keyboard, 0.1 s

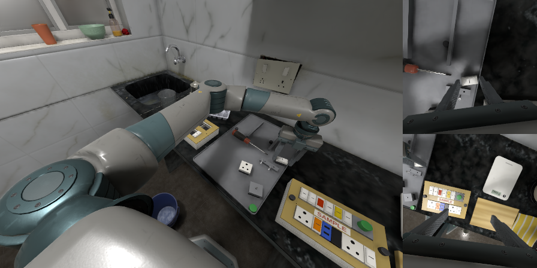R 529 299 31, 0 100 0, 84 0 -55, 128. L 363 509 343, 0 100 -1, 89 0 -46, 58. Base. Camera 1388, 0 71 71, 100 0 0

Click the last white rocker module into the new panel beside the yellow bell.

L> x40
